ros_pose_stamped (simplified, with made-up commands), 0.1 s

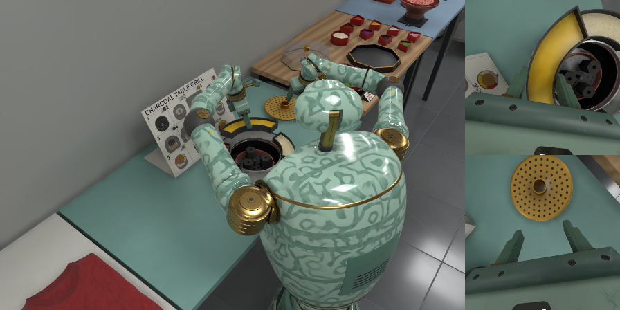R 645 -339 143, 39 -7 -92, -18 -98 0, 71. L 578 -51 169, -10 -29 -95, -96 30 1, 49. Base. Camera -487 624 1130, 64 -37 -67, -50 -87 0
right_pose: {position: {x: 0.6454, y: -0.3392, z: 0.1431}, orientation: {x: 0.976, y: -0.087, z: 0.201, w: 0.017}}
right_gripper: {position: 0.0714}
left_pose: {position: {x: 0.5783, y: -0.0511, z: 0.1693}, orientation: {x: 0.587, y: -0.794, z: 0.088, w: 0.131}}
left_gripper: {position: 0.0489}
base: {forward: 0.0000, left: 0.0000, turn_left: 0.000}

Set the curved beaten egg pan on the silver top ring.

right_pose: {position: {x: 0.6452, y: -0.3385, z: 0.1434}, orientation: {x: 0.976, y: -0.087, z: 0.201, w: 0.017}}
left_pose: {position: {x: 0.5786, y: -0.0548, z: 0.1682}, orientation: {x: 0.584, y: -0.796, z: 0.086, w: 0.131}}
left_gripper: {position: 0.0389}
base: {forward: 0.0000, left: -0.0001, turn_left: 0.000}
